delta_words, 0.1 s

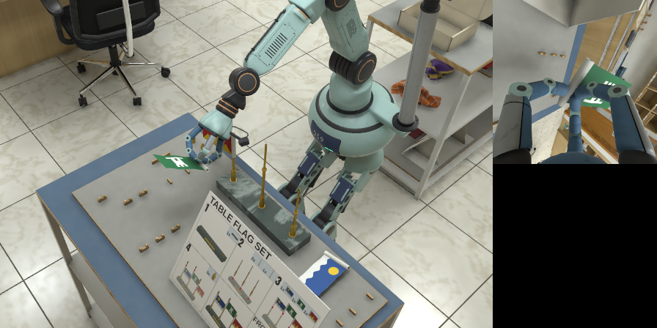R -113 1045 977, -51 64 -57, -64 -73 -24, 7, tips 0 -19 133, 7 4 133, -6 4 133. Base. Camera 2137, 2 73 68, 100 -2 0

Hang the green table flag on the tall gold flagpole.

R right 24 up 44 away 11 tipnear 14 cw 15 tipright 1 close 7t500508496i491494492m510494492 B500500500
